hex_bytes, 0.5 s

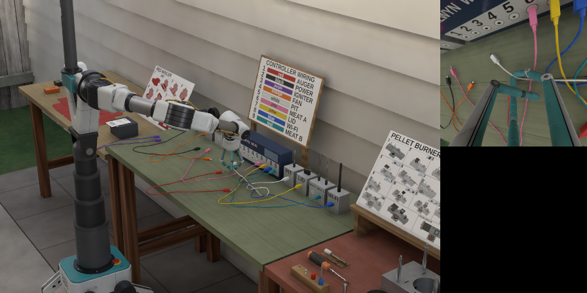R 51 1300 2776, 5 91 42, -12 42 -90, 32, tips 0 53 154, 7 2 199, -7 3 199. Base. Camera 1330, 0 40 92, 100 0 0

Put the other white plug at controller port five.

80380D81A7FA806812E61800800800800800800800800800800800800
